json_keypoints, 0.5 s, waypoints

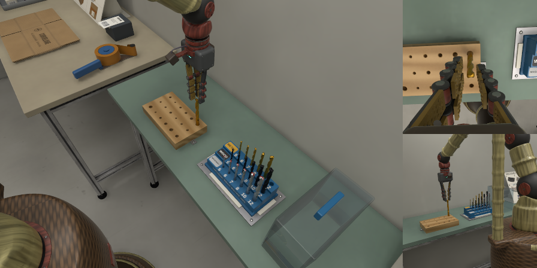R 591 289 1030, -1 -1 -100, 23 -97 1, 20. Camera 360 -275 1576, 25 59 -77, 92 -40 -1
{"arm": {"points": [592.1, 290.4, 1149.7, 586.9, 308.7, 1029.6, 596.0, 270.2, 1029.8]}}

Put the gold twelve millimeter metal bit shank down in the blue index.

{"arm": {"points": [591.9, 289.5, 1138.5, 589.3, 299.2, 1018.5, 593.9, 279.8, 1018.5]}}
